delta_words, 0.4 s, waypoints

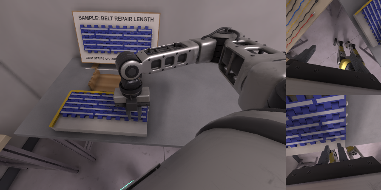R -32 397 222, 3 99 -16, 100 -2 2, 26. L -376 113 -38, 0 100 0, 85 0 53, 110. Base. Head -32 51. Camera 483, 0 78 63, 100 0 0

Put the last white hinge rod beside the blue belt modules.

R left 27 up 33 away 47 tipaway 2 ccw 17 tipright 5 close 3 L right 0 B500500500 E501500
